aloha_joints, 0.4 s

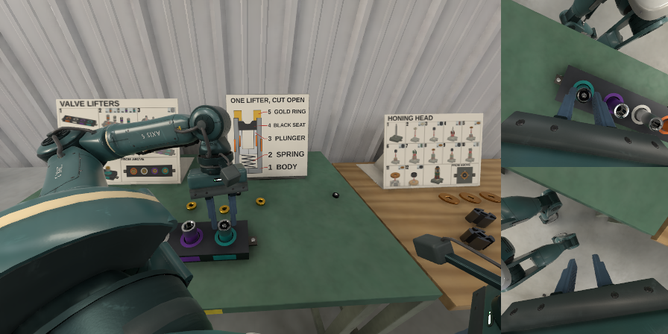R joints 96 37 -82 134 -78 95 17, 289 -100 66, 0 1 -100, 99 -17 0, 30. L joints 87 87 -69 140 -61 97 -69, 239 267 84, -16 -22 -96, -82 58 0, 30. Torso joints 286. Base. Head 42 33. Camera 96 59 384, 62 56 -55, 67 -74 0
[1.527, 1.524, -1.200, 2.440, -1.059, 1.687, -1.200, 0.28, 1.678, 0.647, -1.425, 2.330, -1.367, 1.655, 0.299, 0.27, 0.286, 0.000, 0.000, 0.000, 0.731, 0.576]

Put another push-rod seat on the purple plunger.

[1.533, 1.380, -1.187, 2.336, -1.074, 1.717, -1.148, 0.39, 1.678, 0.647, -1.425, 2.329, -1.367, 1.655, 0.298, 0.27, 0.286, 0.000, 0.000, 0.000, 0.730, 0.576]
